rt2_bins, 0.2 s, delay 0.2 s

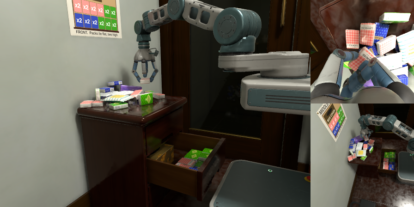R 695 -101 663, 1 -1 -100, 89 46 1, 38, tips 0 -28 158, -23 0 97, 0 29 158, 15 0 129. Base. Camera 45 853 793, 52 -83 -23, -85 -52 -4

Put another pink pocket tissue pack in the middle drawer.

0 95 143 128 128 128 146 201 128 128 128 128 128 128 128 128 128 128 128 128 128 128 128
